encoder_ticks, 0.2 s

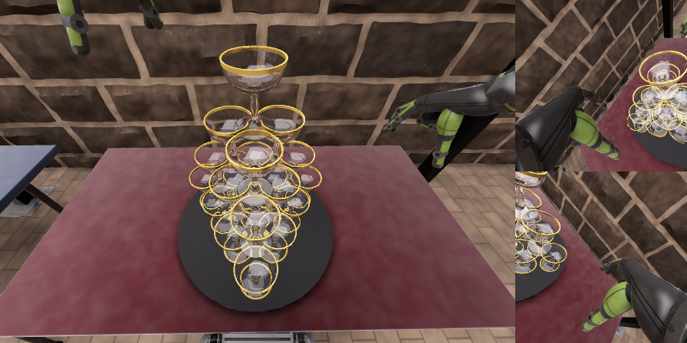R joints 91 80 -63 117 92 -79 18, 421 -323 276, -1 1 -100, 94 35 0, 96, tips 15 -12 123, 24 106 124, 6 106 125, -10 41 66, -21 39 60. L joints 122 45 -64 97 99 -103 38, 408 175 478, 1 -1 -100, -93 36 -1, 96, tips 15 12 123, 24 -105 125, 6 -106 126, -10 -40 66, -21 -39 60. Torso joints 296. Base. Head 0 48. Camera 100 -1 545, 67 0 -74, 0 -100 0
3085,2957,1326,3376,3096,1146,2251,96,15,-12,123,24,106,124,6,106,125,-10,41,66,-21,39,60,3442,2556,1318,3157,3173,874,2481,96,15,12,123,24,-105,125,6,-106,126,-10,-40,66,-21,-39,60,296,0,0,2048,2048,2594

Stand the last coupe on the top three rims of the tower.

3085,2957,1325,3376,3096,1146,2252,96,15,-12,123,24,105,124,6,106,125,-10,41,66,-21,39,60,3423,2638,1308,3175,3173,886,2422,96,15,12,123,24,-106,124,6,-106,126,-10,-40,66,-21,-39,60,297,0,0,2048,2047,2596
